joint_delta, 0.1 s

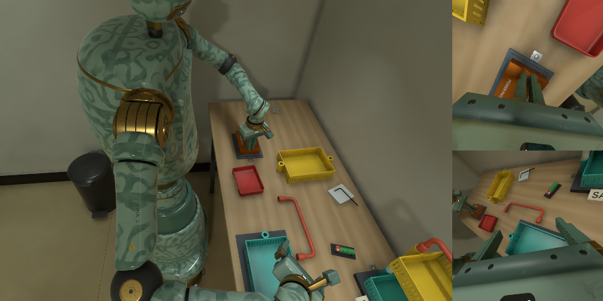R joints 3 63 0 88 -89 77 -73, 449 -417 176, 42 68 -61, 68 -68 -29, 110. L joints 51 34 -78 108 86 -106 -141, 370 124 48, 0 -1 -100, -91 -41 0, 7. Torso joints 388. Base. Camera 204 -670 861, 5 68 -73, 100 -1 7

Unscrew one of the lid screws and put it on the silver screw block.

R499500501501500500500500 L497501506499503498792493 B500500500
